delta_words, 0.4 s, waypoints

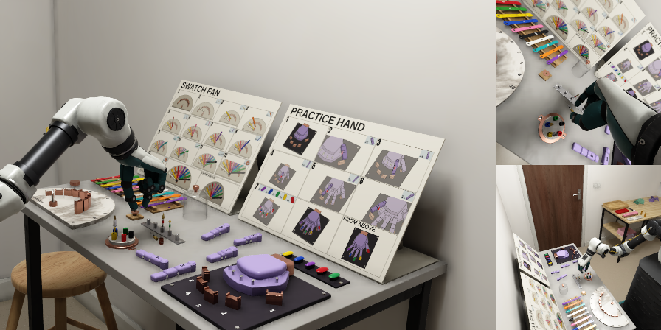R -204 427 1237, 0 100 0, 63 0 77, 6, tips 15 32 124, 16 62 125, 6 44 74, -10 40 66, -22 39 60. Base. Camera 509, 1 26 97, 100 -5 0

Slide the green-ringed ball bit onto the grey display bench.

R right 60 down 20 away 19 ccw 8t500501500i500500500m500500499r500500500l501500500 B500500500
